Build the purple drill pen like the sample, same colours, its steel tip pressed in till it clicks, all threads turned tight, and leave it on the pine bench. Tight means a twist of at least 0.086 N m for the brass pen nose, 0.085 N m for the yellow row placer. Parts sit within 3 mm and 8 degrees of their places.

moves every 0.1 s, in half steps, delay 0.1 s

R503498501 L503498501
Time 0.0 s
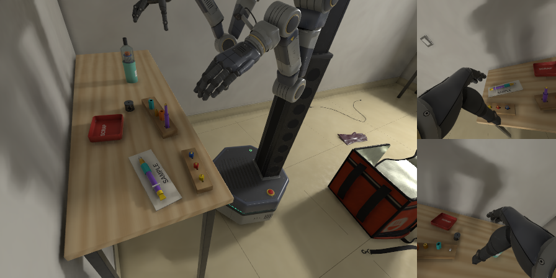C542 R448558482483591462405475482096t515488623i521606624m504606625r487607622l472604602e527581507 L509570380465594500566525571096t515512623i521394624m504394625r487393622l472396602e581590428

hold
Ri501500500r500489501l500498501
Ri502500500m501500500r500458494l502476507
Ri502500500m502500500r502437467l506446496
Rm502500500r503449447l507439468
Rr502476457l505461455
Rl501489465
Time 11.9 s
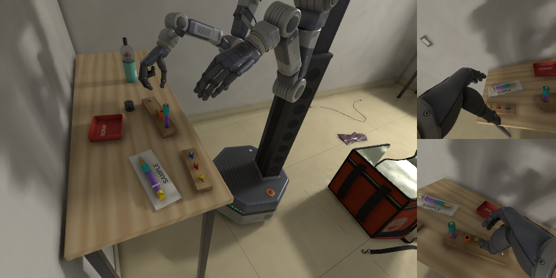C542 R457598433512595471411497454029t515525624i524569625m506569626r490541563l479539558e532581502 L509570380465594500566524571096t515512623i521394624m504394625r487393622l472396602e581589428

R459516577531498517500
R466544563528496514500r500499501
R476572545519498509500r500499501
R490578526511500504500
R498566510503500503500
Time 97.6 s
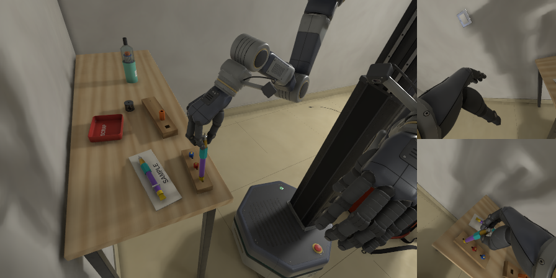C542 R504593351497600498408497461007t514536624i525558625m507558625r490542556l478541551e577581411 L553570294465594498561525575096t515512623i521394624m504394625r487393622l472396602e623589347

R502502499500606500500t504515495m499494497r500502499
R502502499502606499500
R502502499502606499500
R502502499502606499500
R501502502502602499500
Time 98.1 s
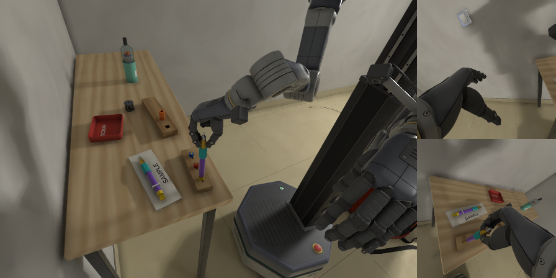C542 R504593351497600501412497548007t514536624i525558625m506558624r490543556l478542551e576572398 L553570294465594498561525575096t515512623i521394624m504394625r487393622l472396602e623589347

R501502502502598499500
R502502504502586499500
R502502504502570499500
R503500503500546500500
R503500503500520500500t505514495i497490496m500495498
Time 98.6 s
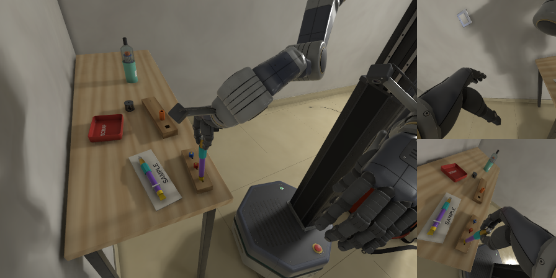C542 R504593351499600503471496596007t514536624i525558625m506558624r490543556l478542551e565549382 L553570294465594498561525575096t515512623i521394624m504394625r487393622l472396602e623589347

hold
hold
Ri498490497
Rt502507498i499495498m500498499
R502498504t499500500i500499500m500501500
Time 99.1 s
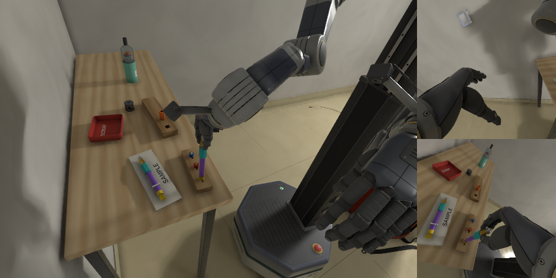C542 R504593351498600503476496597007t515536624i524559626m506558624r490543556l478542551e562545382 L553570294465594498561525575096t515512623i521394624m504394625r487393622l472396602e623589347

R503496503t500498500i500501500m500502500
R503494501500498500500t500497500i500503500m500503500
R503494501500488500500t500496500i500504500m500504500
R502494504500476500500t500495500i499506499m500506500r500498502l500499502
R502496506500472500500i499504500m500505501r500499504l501497503
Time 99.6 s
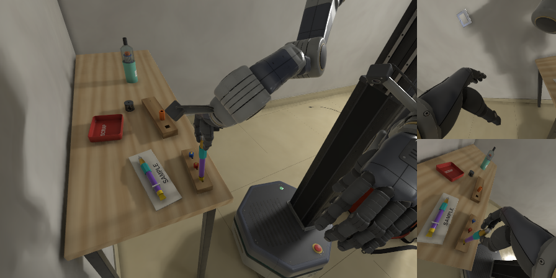C542 R504592351499600503470496595016t515531624i525563626m506562624r490543556l478542551e563547382 L553570294465594498561524575096t515512623i521394624m504394625r487393622l472396602e623589347

R502498504500466500500t500497500r500498507l501498505
R503500501500442500500l500499503
R503500503500418500500r500499503l500500502e548582545
R503498503500404500500r500500502l500500502
R502496506500398500500m501501500r500500502
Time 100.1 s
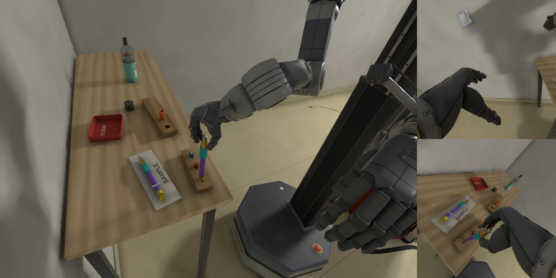C542 R504592351498600502418497558023t514528624i524566626m506566625r490541563l478539556e575567392 L553570294465594498561524575096t515512623i521394624m504394625r487393622l472396602e623590346

R502498506501394502500r500500502
R502498504499394503500r500500502l501500502
R500498504500394500500
R500498504500394500500
R500498504500394500500l500500501
